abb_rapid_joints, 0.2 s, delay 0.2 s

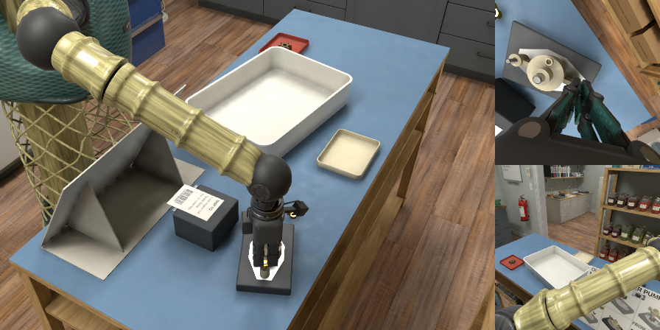R joints 136 55 9 70 -49 -65 -24, 736 -769 90, 0 1 -100, 19 -98 -1, 3. Torso joints 580. Base. Camera 799 -1484 989, -11 74 -67, 99 14 0
MoveAbsJ [135.9,55.2,9.0,69.8,-49.0,-65.3,-24.1], vmax, fine, tool0;
g_MoveTo 3.2;
Set_torso [580.5];
Set_base [0.0,0.0,0.0];

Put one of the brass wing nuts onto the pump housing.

MoveAbsJ [136.2,50.4,1.2,69.6,-40.2,-61.7,20.9], vmax, fine, tool0;
g_MoveTo 0.0;
Set_base [-0.1,0.0,0.0];
